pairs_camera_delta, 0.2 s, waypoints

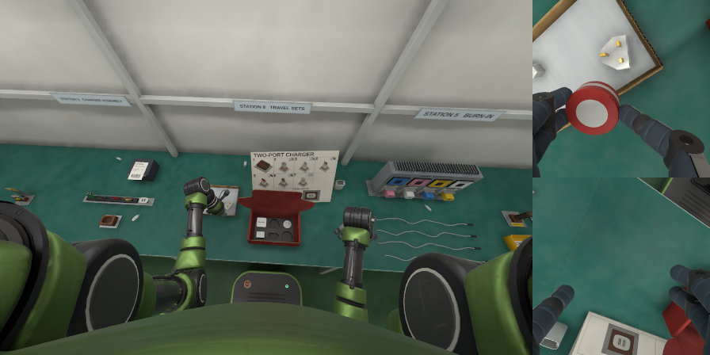R 348 210 839, 0 50 86, -85 46 -26, 94, tips 0 -56 145, 12 55 147, -12 55 147. L -223 156 955, -5 31 95, 73 67 -17, 44, tips 0 5 144, 12 -55 147, -12 -57 147. Base. Camera 1014, 0 -51 -86

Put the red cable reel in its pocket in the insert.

R: position x=+0 y=+0 z=+0 rotation rx=+0.0 ry=-0.1 rz=+0.0 grip=+1 thumb thumb_x=+0 thumb_y=-1 thumb_z=+0 index index_x=+0 index_y=+0 index_z=+0 middle middle_x=+0 middle_y=+1 middle_z=+0 | L: position x=+34 y=+41 z=-35 rotation rx=+3.7 ry=+9.8 rz=+25.2 grip=-15 thumb thumb_x=+0 thumb_y=-6 thumb_z=-3 index index_x=+0 index_y=+8 index_z=+1 middle middle_x=+0 middle_y=+3 middle_z=+0 | base forward=+0 left=+0 turn_left=+0.0
